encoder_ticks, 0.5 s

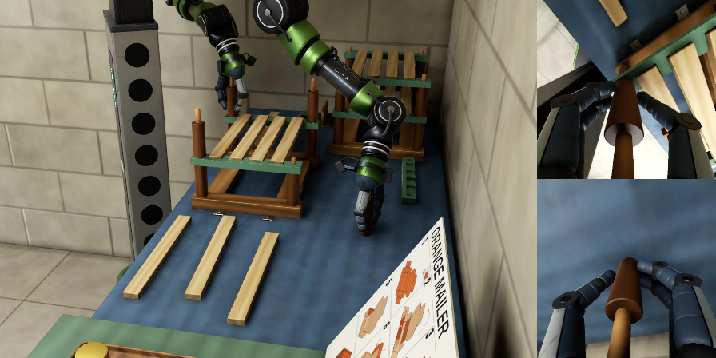R joints 50 21 38 -50 -66 -69, 303 -618 33, -5 -5 -100, 72 69 -7, 27, tips 0 -22 145, 12 22 146, -12 22 146. L joints -85 -17 106 -13 -51 -160, 131 -114 163, 0 0 -100, 36 -93 0, 25, tips 0 21 144, 12 -22 146, -12 -20 146. Torso joints 816. Base. Camera -268 -1667 688, 28 86 -43, 95 -31 0
2614,2283,2484,1485,1294,1261,27,0,-22,145,12,22,146,-12,22,146,1083,1855,3258,1899,1467,230,25,0,21,144,12,-22,146,-12,-20,146,816,0,0,2048

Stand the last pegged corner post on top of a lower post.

2614,2269,2520,1492,1279,1243,8,0,-9,141,12,13,144,-12,13,145,1083,1851,3368,1911,1360,208,43,0,31,145,12,-29,146,-12,-30,146,816,0,0,2048
